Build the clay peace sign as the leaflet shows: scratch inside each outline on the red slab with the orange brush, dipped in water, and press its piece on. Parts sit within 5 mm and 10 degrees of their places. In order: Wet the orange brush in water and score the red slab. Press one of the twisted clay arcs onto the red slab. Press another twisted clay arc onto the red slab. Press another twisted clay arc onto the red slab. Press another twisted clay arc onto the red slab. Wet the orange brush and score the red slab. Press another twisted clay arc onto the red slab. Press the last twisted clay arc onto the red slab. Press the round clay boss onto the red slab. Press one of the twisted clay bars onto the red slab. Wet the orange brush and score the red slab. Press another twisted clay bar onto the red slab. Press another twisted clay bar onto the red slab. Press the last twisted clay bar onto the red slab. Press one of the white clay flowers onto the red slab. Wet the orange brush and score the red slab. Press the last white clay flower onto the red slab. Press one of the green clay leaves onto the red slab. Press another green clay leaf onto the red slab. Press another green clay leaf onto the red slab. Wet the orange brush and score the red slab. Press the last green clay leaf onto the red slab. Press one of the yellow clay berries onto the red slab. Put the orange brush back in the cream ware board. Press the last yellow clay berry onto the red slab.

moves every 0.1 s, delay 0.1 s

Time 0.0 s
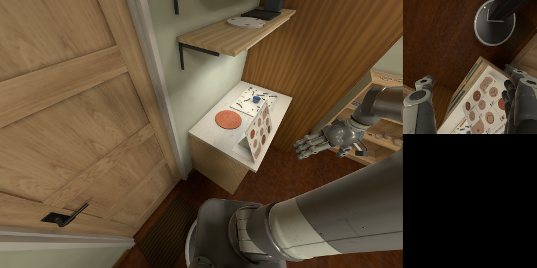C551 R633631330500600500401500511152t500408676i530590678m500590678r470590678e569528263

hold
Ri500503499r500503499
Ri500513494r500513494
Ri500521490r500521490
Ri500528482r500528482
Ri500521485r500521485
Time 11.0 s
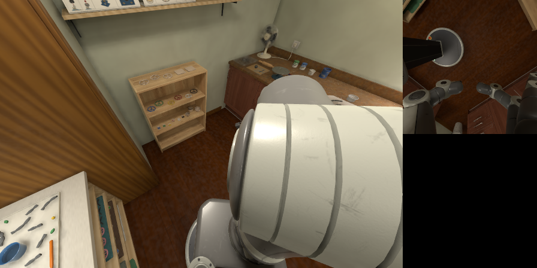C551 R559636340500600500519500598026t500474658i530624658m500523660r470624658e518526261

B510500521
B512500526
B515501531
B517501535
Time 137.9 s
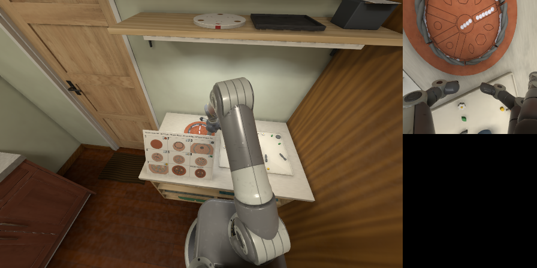C551 R528696408509599512557485581040t500467658i530624658m500531660r470624658e524558330

R557498502500501501500
R556499502
R557498502499501500500
R557498502
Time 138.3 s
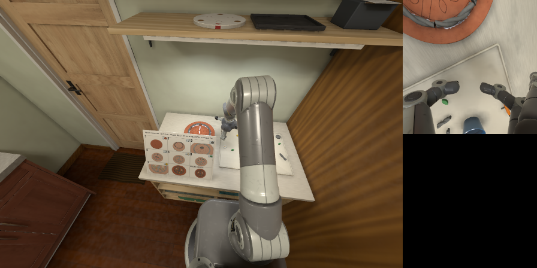C551 R553695409508599511558486580040t500467658i530624657m500531660r470623658e538558331

R557499502
R557500502
R557501502
R557501502500501500500
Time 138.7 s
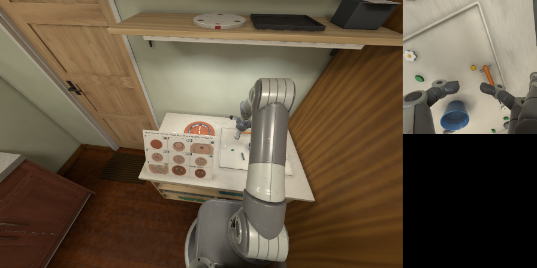C551 R579695410508599511558486580040t500467658i530624657m500531660r470623658e552560332

R557502503
R557502503
R556502502500500500500
R556501502
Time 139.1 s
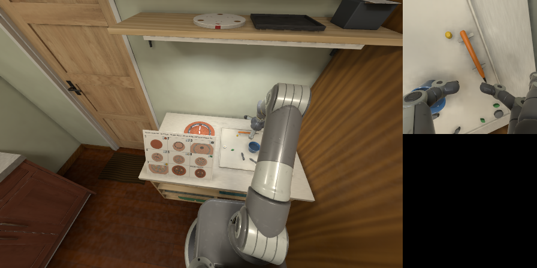C551 R604696411508599510559487580040t500467658i530624657m500531660r470623658e567566333

R557502502500501500500
R557502502
R557502502
R556502502
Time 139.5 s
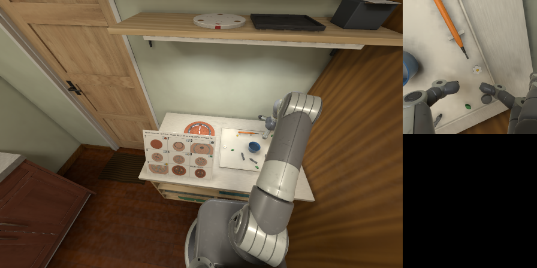C551 R629697411508599510559488580040t500467658i530624657m500531660r470623658e580576333

R551502502500501500500
R544502502
R532501501
R519500501
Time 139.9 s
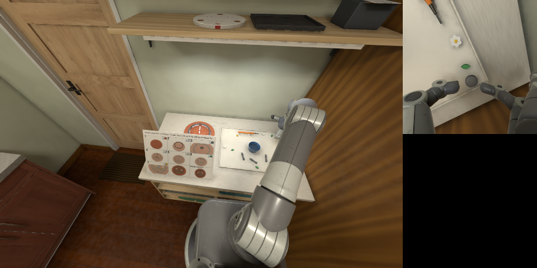C551 R648698412507599509560489579040t500467658i530624657m500531660r470623658e590587333

R508500501
R502500500
hold
hold
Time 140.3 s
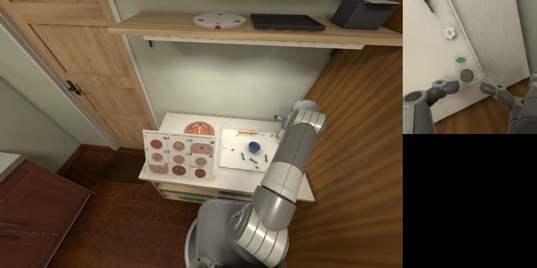C551 R651698412507599510560488579040t500467658i530624657m500531660r470623658e591589333

hold
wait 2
R499505500
R499512500
R499519500
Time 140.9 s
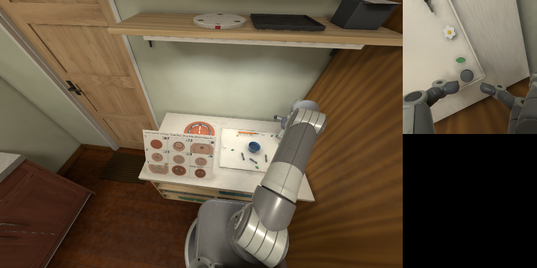C551 R650699412508599510560488579040t500467658i530624657m500531660r470623658e591590334

R499521500
R500516500
R500509500
hold
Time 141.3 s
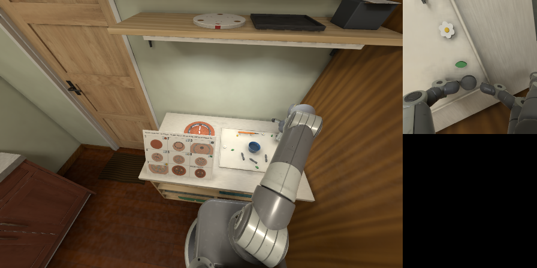C551 R650707412507599509560488579040t500467658i530624657m500531660r470623658e592594335

hold
hold
Rt500505500m500496500
R500500500m500495500
Rt500505500m500495500
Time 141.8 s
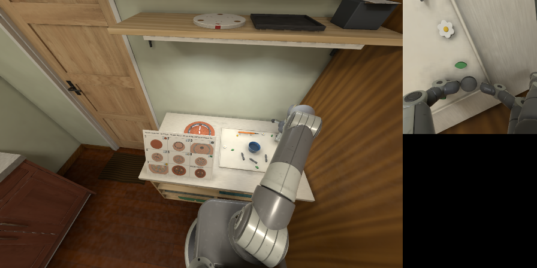C551 R650707412508599510560488579037t500469658i530624657m500529660r470623658e592594335

Rt500504500m500495500
Rm500495500
Rt500503500m500495500
Rt500503500m500495500
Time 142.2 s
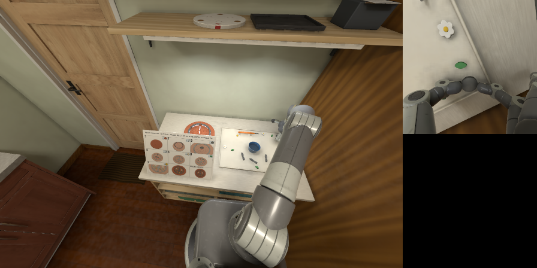C551 R650707412508599510560488579027t500473658i530624657m500523660r470623658e592594335

Rt500499499m500498499r500501499
Rt500501498i500495504m500495497r500498501
Ri500493506r500494505
Rt500504499i500493506m500494498r500493506
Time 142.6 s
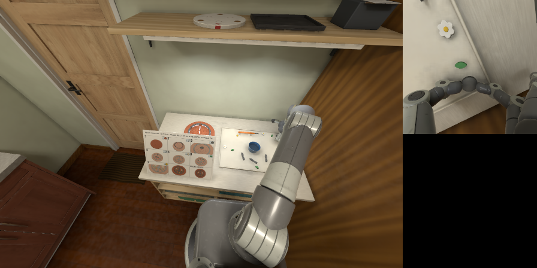C551 R650707412508599510560488579027t500472658i530622659m500522660r470620661e592594335

Ri500492506m500495498r500495504
Ri500492506r500497502
Ri500492506r500497502
Ri500492505
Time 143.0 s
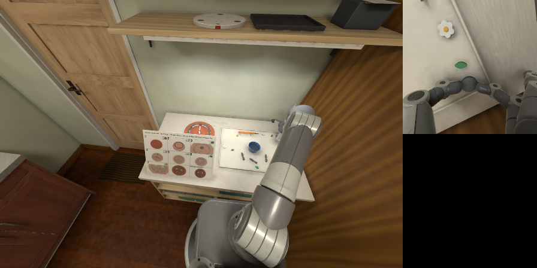C551 R650707412508599510560488579027t500472658i530613666m500522660r470613667e592594335

Ri500492505r500496503
hold
R500499500i500494504r500497502
R500494500i500495503r500501499
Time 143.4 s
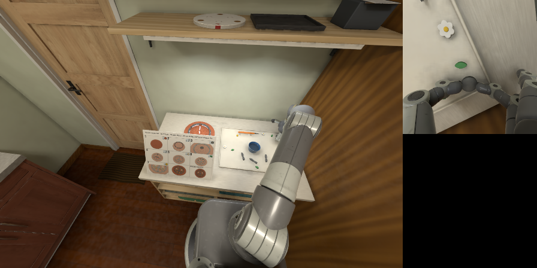C551 R650707412508599510560488579027t500472658i530605671m500522660r470610669e592594335

R499487500
R493479500i500499500r500500499
R484476501i500499500r500497502
R469482503r500495503
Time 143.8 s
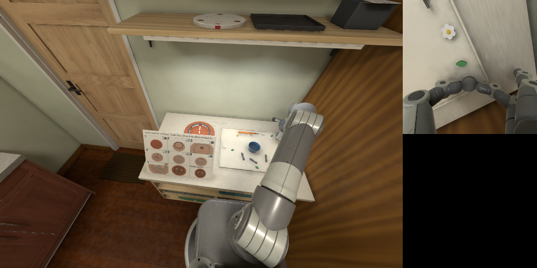C551 R648701412508599510560487579027t500473658i530601674m500522660r470609669e589587334

R455493503r500494503
R447499504r500497502
R444500505499499500500r500497502
R442500504r500496502
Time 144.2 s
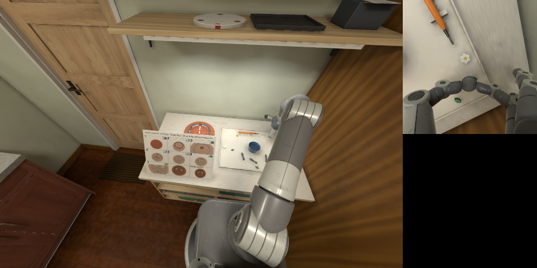C551 R628698414508599510560487579027t500473658i530600674m500522660r470604672e578576335

R442500504r500498501
R443500504
R443501504500499501500r500499500
R443501504
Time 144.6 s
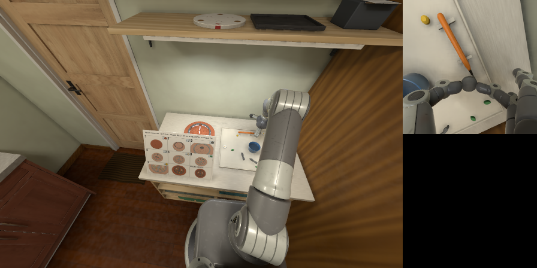C551 R603698416508599510559488580027t500473658i530600674m500522660r470602673e564570336

R443501504
R443500504e472494502
R443500505e472495502
R443501504e470497502
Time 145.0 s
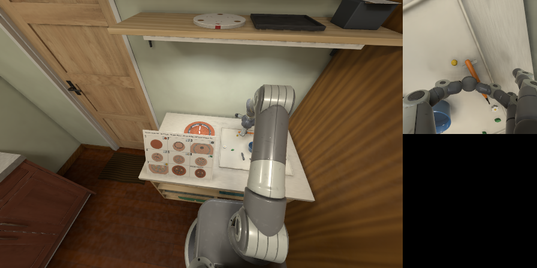C551 R577698418507599510559488580027t500473658i530600674m500522660r470600674e551567337

R442501504500499500500e469499502
R443501504
R443500505500499500500
R443501504
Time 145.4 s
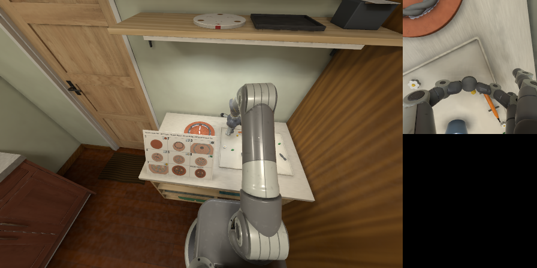C551 R552699420507599510558488580027t500473658i530600674m500522660r470600674e537567338

R443501504
R443501504
R443501504500499500500
R443501504
